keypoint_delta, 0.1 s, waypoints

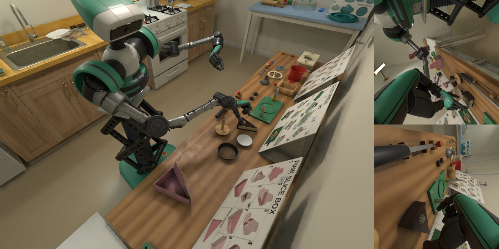R 305 709 714, 56 75 -36, 55 0 84, 47, tips 15 4 124, 15 90 125, 6 43 75, -10 40 66, -21 39 59. L 193 576 1013, 48 47 -74, 84 -2 54, 0, tips 15 -37 125, 16 -57 126, 6 -44 74, -10 -40 66, -21 -39 60. Base. Camera 1658, -2 72 69, 100 2 0

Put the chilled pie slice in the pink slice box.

R499522501503499505498499497i500500500m500500500r500500500l501500499 L500500500t501500500i499498500m500500500r500500500l500500499 B500500500
